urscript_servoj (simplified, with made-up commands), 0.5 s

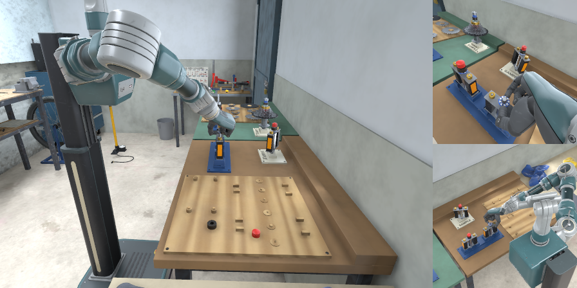R joints 104 45 -126 123 44 -26 93, 454 6 116, -16 41 -90, 92 38 1, 9, tips 18 30 107, 18 63 108, 6 45 65, -10 42 57, -22 42 52. Torso joints 731. Base. Camera 498 -869 440, -6 92 -38, 100 7 1
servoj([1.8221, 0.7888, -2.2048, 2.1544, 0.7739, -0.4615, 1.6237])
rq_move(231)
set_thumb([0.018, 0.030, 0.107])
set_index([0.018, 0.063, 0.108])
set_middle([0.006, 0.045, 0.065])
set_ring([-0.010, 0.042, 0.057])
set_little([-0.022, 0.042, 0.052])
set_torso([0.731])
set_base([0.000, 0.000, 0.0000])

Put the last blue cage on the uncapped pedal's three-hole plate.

servoj([1.7741, 0.7912, -2.1896, 2.1422, 0.7313, -0.4662, 1.6335])
rq_move(255)
set_thumb([0.018, 0.032, 0.105])
set_index([0.018, 0.057, 0.106])
set_middle([0.006, 0.045, 0.064])
set_ring([-0.010, 0.043, 0.057])
set_little([-0.021, 0.042, 0.052])
set_base([0.000, 0.000, 0.0002])
